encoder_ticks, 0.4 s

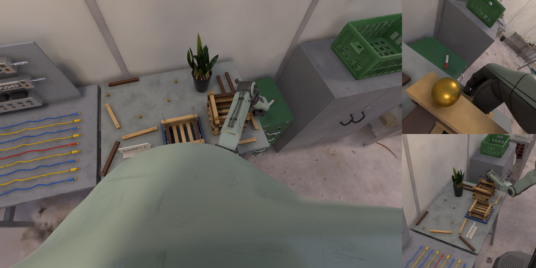R joints 32 26 67 -25 -76 58, 576 -387 22, 0 12 -99, 4 -99 -12, 28, tips 19 32 149, 31 80 150, 8 79 150, -14 49 80. Torso joints 779. Base. Camera 91 -12 878, 43 -8 -90, -19 -98 0
2411,2346,2807,1762,1181,2709,28,19,32,149,31,80,150,8,79,150,-14,49,80,779,0,0,2048

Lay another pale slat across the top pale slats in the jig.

2411,2345,2809,1762,1181,2709,9,22,48,146,29,72,148,6,71,147,-14,49,80,779,0,0,2048
